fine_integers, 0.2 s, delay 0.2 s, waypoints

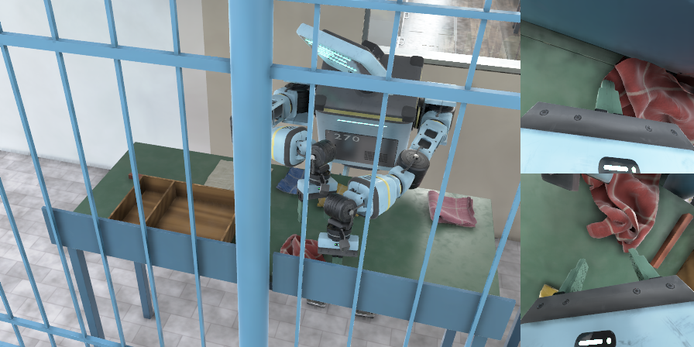R 573 -83 97, 21 0 -98, 56 -82 12, 75. L 717 18 16, 31 8 -95, 9 -99 -5, 0. Base. Camera 1865 113 1170, -79 -22 -58, -27 96 0
57261,-8255,9660,29159,9285,3130,7464,71747,1753,1577,-30372,-1264,-4826,0,0,0,0

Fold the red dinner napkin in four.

57269,-8240,9645,29157,9285,3120,7464,70901,3170,1184,-30370,-1372,-4780,0,-41,18,0
